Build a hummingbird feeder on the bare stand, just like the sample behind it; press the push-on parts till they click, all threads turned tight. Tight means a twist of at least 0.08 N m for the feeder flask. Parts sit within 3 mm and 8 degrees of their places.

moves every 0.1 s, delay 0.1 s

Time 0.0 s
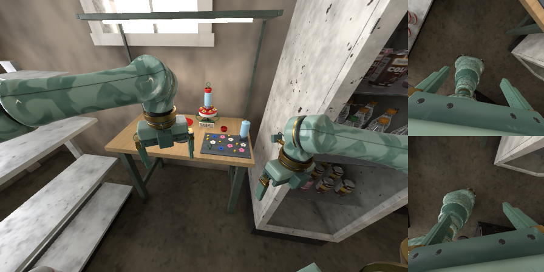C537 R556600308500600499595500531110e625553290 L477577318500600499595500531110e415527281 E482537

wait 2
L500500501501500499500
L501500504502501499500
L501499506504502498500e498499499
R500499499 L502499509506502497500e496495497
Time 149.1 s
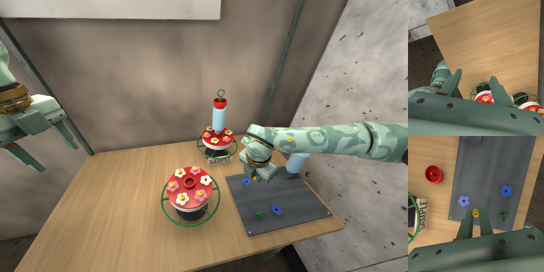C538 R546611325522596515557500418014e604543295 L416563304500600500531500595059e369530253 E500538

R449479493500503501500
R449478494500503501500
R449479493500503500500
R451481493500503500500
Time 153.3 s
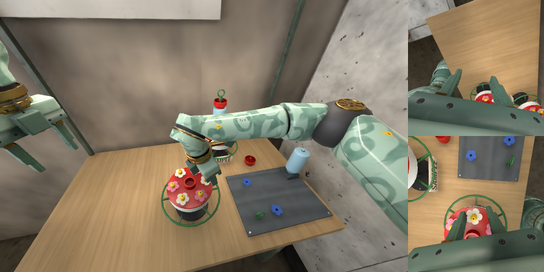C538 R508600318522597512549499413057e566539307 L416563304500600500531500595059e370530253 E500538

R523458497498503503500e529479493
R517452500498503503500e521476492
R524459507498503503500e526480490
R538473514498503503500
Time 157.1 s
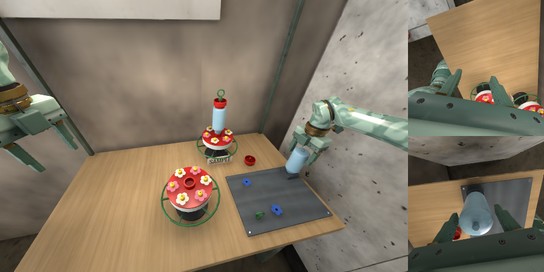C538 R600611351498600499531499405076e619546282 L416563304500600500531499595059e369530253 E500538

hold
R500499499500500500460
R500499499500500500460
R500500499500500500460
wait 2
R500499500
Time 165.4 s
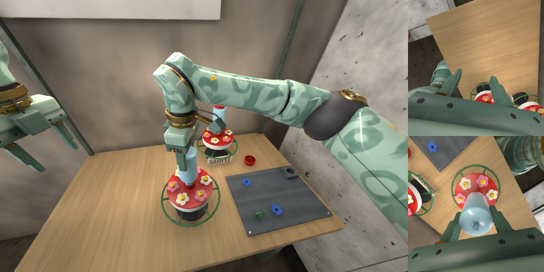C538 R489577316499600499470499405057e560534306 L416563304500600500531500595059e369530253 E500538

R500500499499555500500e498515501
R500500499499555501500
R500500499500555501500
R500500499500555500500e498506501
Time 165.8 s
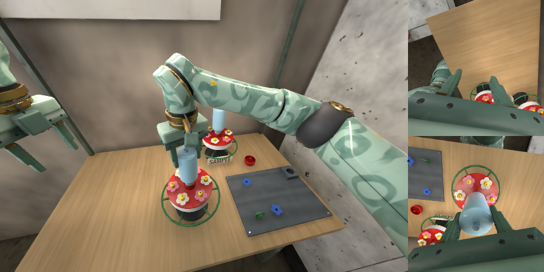C538 R489578316499600499410499457057e559540307 L416563304500600500531499595059e369530253 E500538

R500500499499555500500e500501500
R500500499499555501500e501501500
R500500499500555501500e501501500
R500500500500555500500e500501500
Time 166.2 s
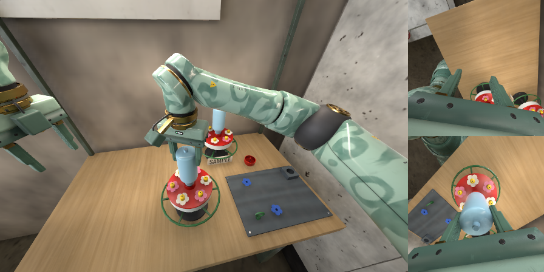C538 R489577316499600499406499535057e558541307 L416563304500600500531499595059e369530253 E500538

R500500500499556500500e501499500
R500500499500555501500e501499500
R500500499500555500500
R500500500499555500500e500501500
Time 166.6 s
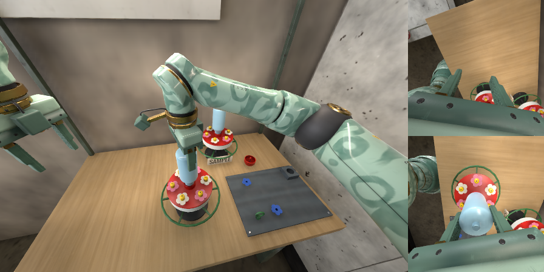C538 R489578316499600499461500592057e558541307 L416563304500600500531499595059e369530253 E500538

R500500499499543501500
R501500499500522500500
R501500499500506500512
hold
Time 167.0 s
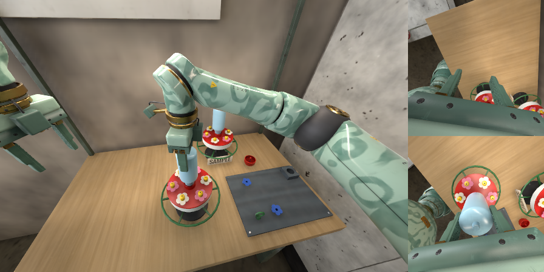C538 R489577316499600499510501599062e558542307 L416563304500600500531500595059e369530253 E500538

hold
R500499500
R500499500500488500500
R500499500500468500500
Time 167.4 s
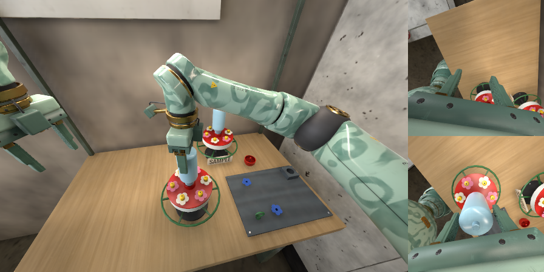C538 R489577316498600499508501600069e558542307 L416562304500600500531500595059e369530253 E500538

R500500500500453500500
R500500499501447500500
R500499499501447500500
R501499500501447500500
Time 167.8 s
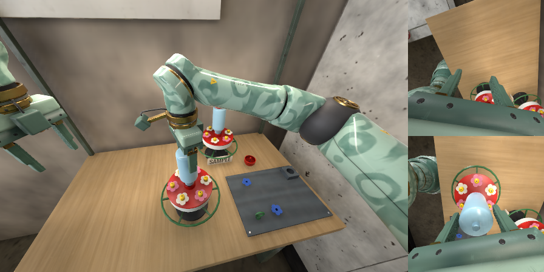C538 R489578316498600499452501588069e559538307 L416562304500600500531500595059e369530253 E500538

R501499500500447500500
R500499500500446500500
R500499500501447500500
R500500500501447500500
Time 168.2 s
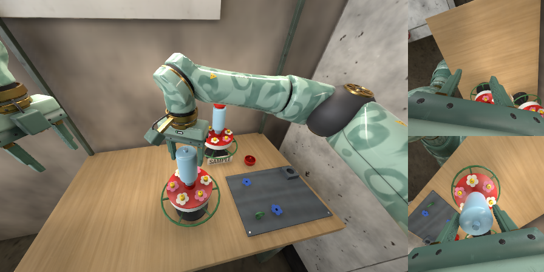C538 R489577316499600498402499519069e560532306 L416562304500600500531500595059e369530253 E500538

R500499500501447500500e500494499
R500499500500447500500
R501499499500447500500
R501499499501447500500
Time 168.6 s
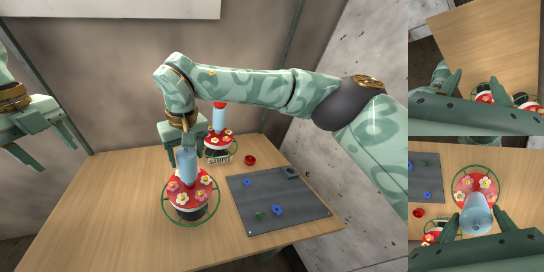C538 R489577316499600499417498444069e560528305 L416562304500600500531500595059e369530253 E500538

R500499499501447500500
R500500500500446500500
R500500500500446500500
R501500500500447500500
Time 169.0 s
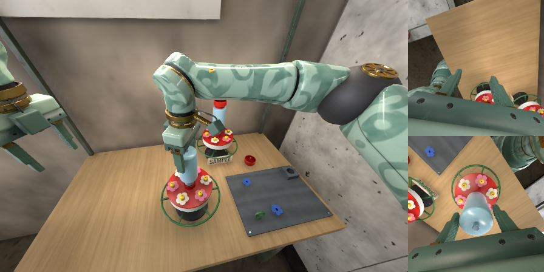C538 R489577316499600499481498402069e561524304 L416562304500600500531499595059e369530253 E500538

R501499500501447500500
R500499500501447500500e499496499
R500499499500447499500
R500500499500447499500
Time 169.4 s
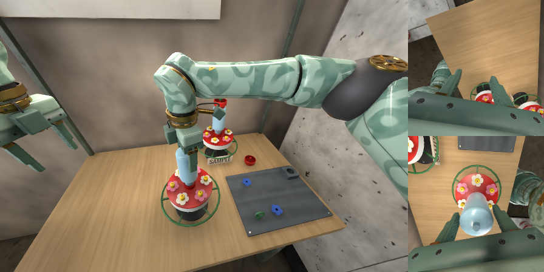C538 R489577316498600499556500417069e561521303 L416562304500600500531499595059e369530253 E500538

R500500500500447500500
R500499500500447500500
R501499500500458500500
R500499499500479500500
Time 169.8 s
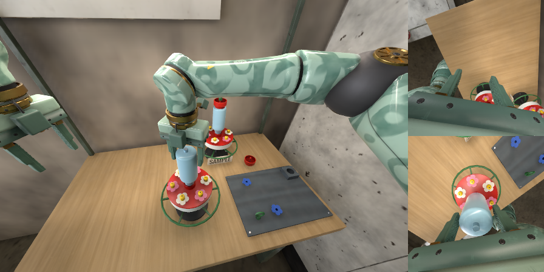C538 R489577316499600499598501478069e560519302 L416562304500600500531500595059e369530253 E500538

hold
hold
hold
R500500500500500500497
R500500500500500500496
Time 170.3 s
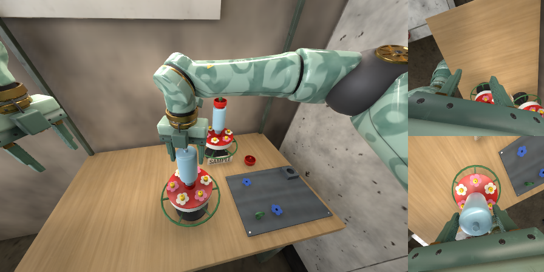C538 R489577316499600498599501489069e560518302 L416562304500600500531500595059e369530253 E500538

hold
R501499499500500500497
hold
R500499499501500500497
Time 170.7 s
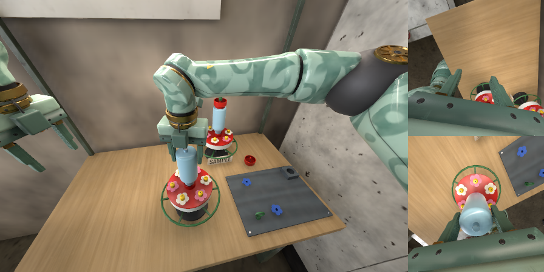C538 R489577316499600498599501489062e560519302 L416562304500600500531500595059e369530253 E500538

hold
R500500500500500500497
hold
hold
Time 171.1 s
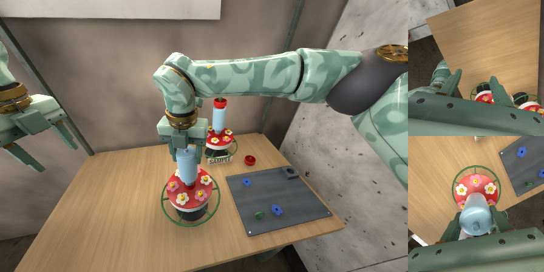C538 R489577316499600499599501489057e560518302 L416562304500600500531499595059e369530253 E500538

R501500500500512500500
R501500500500533500500
R501500500500547500500e500508503
R500500500500552501500
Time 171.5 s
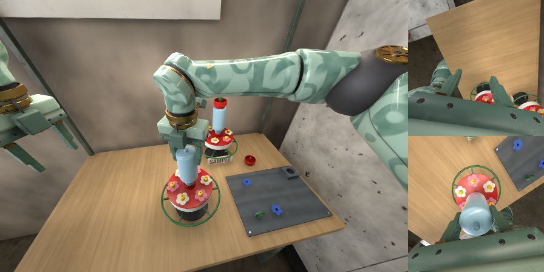C538 R489577316499600499595501468057e560519302 L416562304500600500531499595059e369530253 E500538

R500500500500553501500
R500500499500554501500
R500500499500554501500
R500500500500553501500
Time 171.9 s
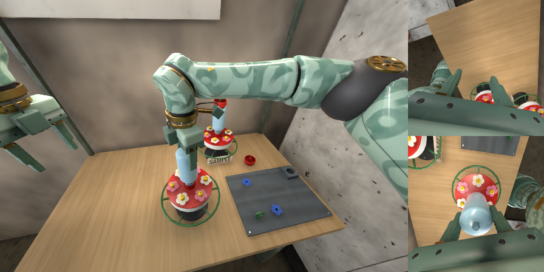C538 R489577316499600499545500411057e560522303 L416562304500600500531499595059e369530253 E500538

R500500500500553500500
R500500500500553500500
R500500500500553501500
R500500500500553501500
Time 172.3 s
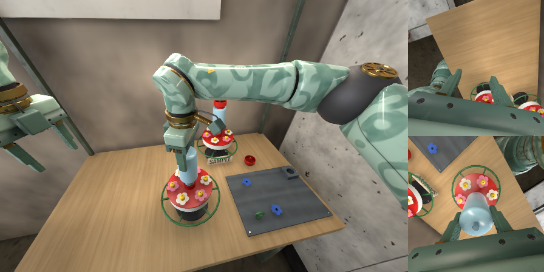C538 R489578316499600499469499405057e560524304 L416562304500600500531499595059e369530254 E500538

R500500500500554500500e500513503
R500500500499553500500
R500500500499553501500
R500501500500553501500
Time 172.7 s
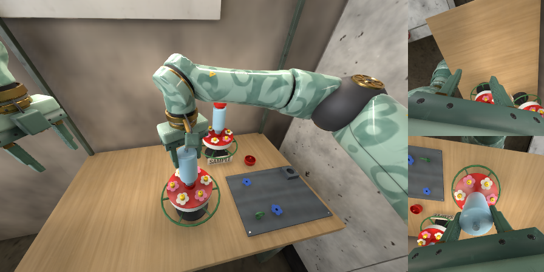C538 R489578316499600499411499455057e560529305 L416562304500600500531499595059e369530253 E500538

R500501500500553500500
R500501500499554500500
R500501500499553501500
R500501500500553501500
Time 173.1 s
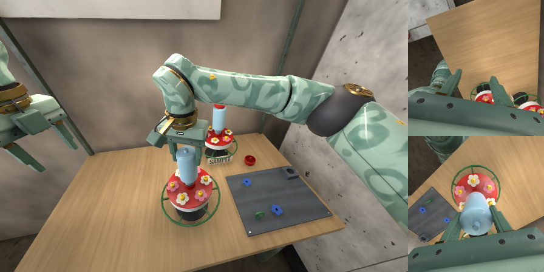C538 R489578316499600499405499531057e560532306 L416562304500600500531499595059e369530253 E500538

R500501500500553500500
R500501500500554500500
R500501499500553500500
R500500499500553501500e498515501
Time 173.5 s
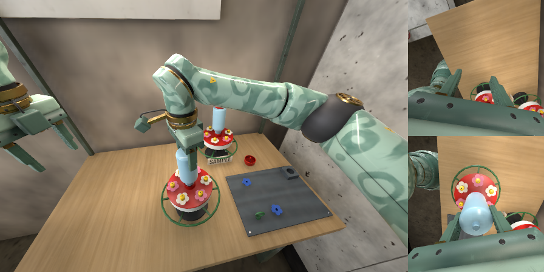C538 R489578316499600499454500589057e559536307 L416562304500600500531499595059e369530253 E500538

R500500499499542501500
R500500499499521500500
R500500499500505500512
hold
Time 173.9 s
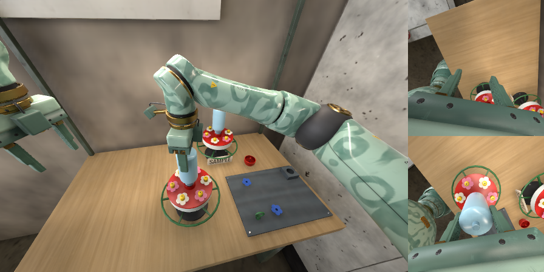C538 R489578316499600499510501599057e558541307 L416563304500600500531500595059e369530253 E500538

hold
hold
R501500500500488500500
R501500500500468500500
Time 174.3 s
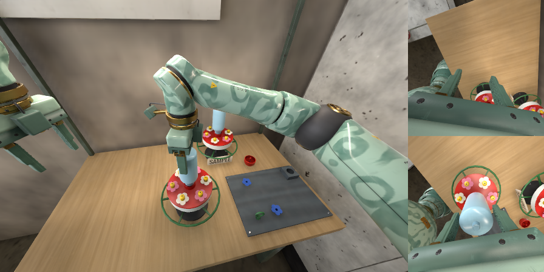C538 R489578316498600499508501600069e559541307 L416563304500600500531500595059e369530253 E500538

R500500500500452499500
R500499499501447500500
R500499499501447500500
R501499500501447500500e502491499
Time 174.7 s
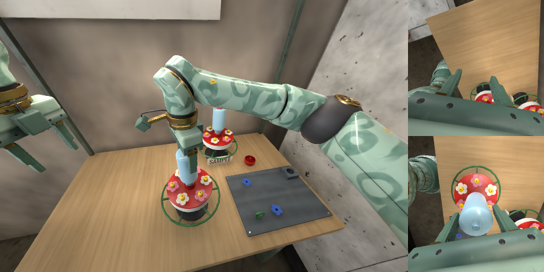C538 R489578316499600499444500583069e560537306 L416563304500600500531499595059e369530253 E500538

R500499500500446500500
R500500500500447500500
R500499500501447500500
R501499499501447500500
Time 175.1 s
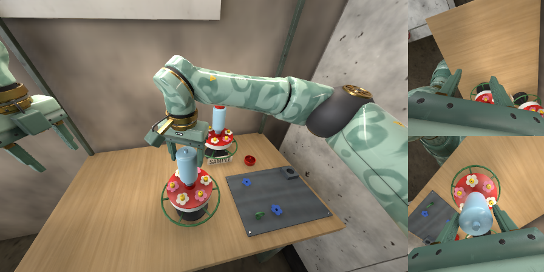C538 R489578316499600499402499519069e560532306 L416563304500600500531500595059e369530253 E500538

R501499499500447500500
R500499500500447500500
R500499501501447500500e500495499
R500500500501447500500
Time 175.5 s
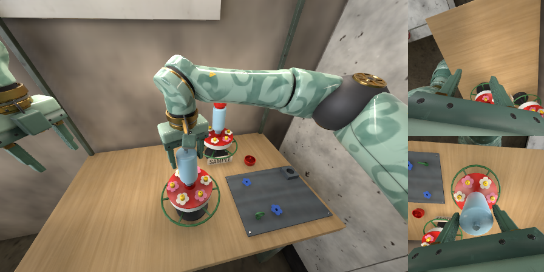C538 R489578316499600499417498444069e560527305 L416563304500600500531500595059e369530253 E500538

R500500499500447500500
R501499499500447500500
R500499500500447500500
R500499500501447500500
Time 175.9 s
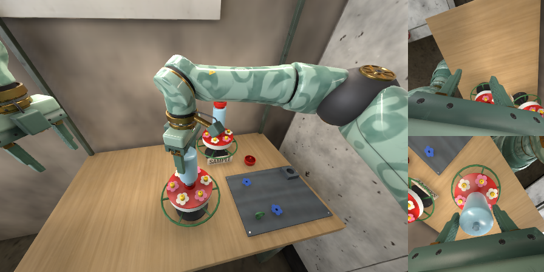C538 R489578316499600499480498402069e561525304 L416563304500600500531499595059e369530253 E500538

R500500500501446500500
R501499499500447500500
R501499499500447499500
R500500500501447499500e499497499
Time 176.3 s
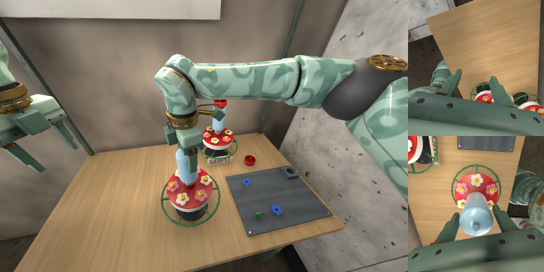C538 R489578316498600499555500417069e561521303 L416563304500600500531500595059e369530253 E500538

R500499500500447500500
R500500499500447500500
R501499500500459500500
R500499500500479500500
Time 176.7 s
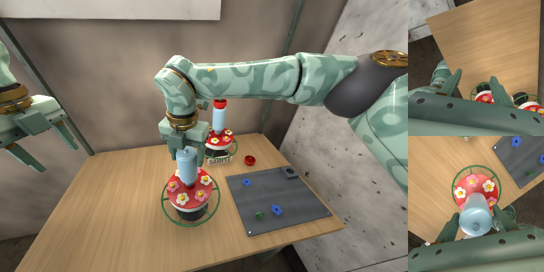C538 R489578316498600499598501478069e560520303 L416563304500600500531500595059e369530253 E500538

hold
R500500499
hold
R500500499500500500497
R500500500500500500496
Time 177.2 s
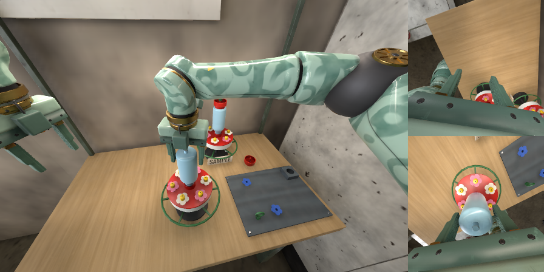C538 R489578316498600499599501489069e560519303 L416563304500600500531500595059e369530253 E500538

R500499500500500500497
hold
R500499499500500500497
hold
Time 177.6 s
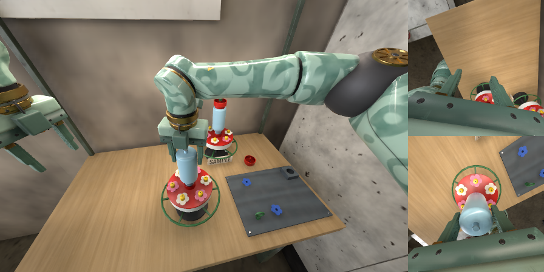C538 R489578316498600499599501489063e560519303 L416563304500600500531500595059e369530253 E500538

R501500499500500500497
hold
R501500500500500500497
hold
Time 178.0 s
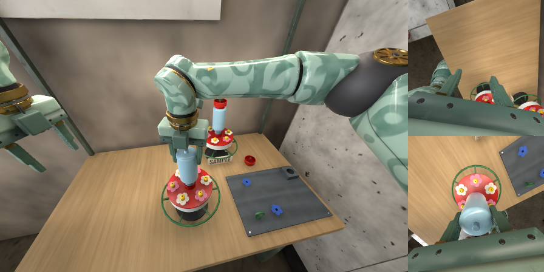C538 R489578316498600499599501489057e560519303 L416563304500600500531499595059e369530253 E500538

R501500499500512500500
R501500499500533500496
R500500500500548500508
R500500499500553500500
